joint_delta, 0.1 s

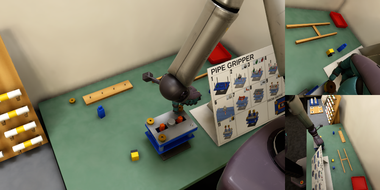R joints 14 53 29 121 86 -59 -16, 429 -33 126, 0 0 -100, 30 -95 0, 16, tips 16 25 124, 16 67 125, 6 44 67, -10 42 59, -22 40 54. Torso joints 827. Camera 64 432 807, 53 -43 -73, -63 -78 0

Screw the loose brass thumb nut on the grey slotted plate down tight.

R553470452606114600450501t500500500i499501500m500500504r500500502l501500502
